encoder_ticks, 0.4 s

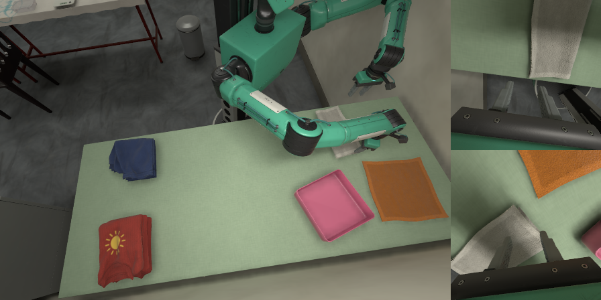R joints 103 10 -110 77 -71 75 34, 641 18 82, -2 2 -100, 47 -88 -3, 50. L joints 114 50 -108 119 106 -81 28, 485 207 143, -3 -5 -100, -62 -79 6, 45. Torso joints 480. Base. Camera 526 -647 947, -33 25 -91, 71 70 -6
3225,2158,792,2924,1238,2905,2439,50,3340,2618,820,3408,3253,1121,2365,45,480,0,0,2048

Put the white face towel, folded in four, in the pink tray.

3185,2175,805,2923,1223,2903,2238,53,3368,2615,811,3411,3256,1107,2368,49,479,0,0,2048
